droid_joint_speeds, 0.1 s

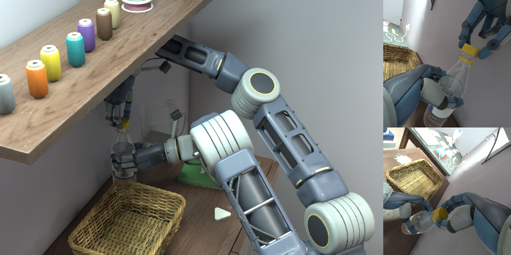R joints 42 61 91 50 -33 94 -64, 758 -179 1025, 0 1 -100, 10 99 1, 24, tips 12 22 104, 21 59 105, 5 57 105, -8 37 47. L joints -26 45 31 94 74 -84 31, 757 -178 928, 93 -22 -28, -22 -97 1, 53, tips 13 -7 104, 18 -72 105, 4 -73 105, -10 -73 102. Torso joints 382. Camera 176 841 1755, 31 -78 -54, -93 -37 2

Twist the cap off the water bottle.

[-0.02, -0.12, -0.02, -0.09, 0.05, 0.01, 0.17, 0.89, 0.000, 0.000, 0.000, 0.000, 0.000, 0.000, 0.000, 0.000, 0.000, 0.000, 0.000, 0.000, 0.00, 0.00, 0.00, 0.00, 0.00, 0.00, 0.00, 0.53, 0.000, 0.000, 0.000, 0.000, 0.000, 0.000, 0.000, 0.000, 0.000, 0.000, 0.000, 0.000, 0.000]
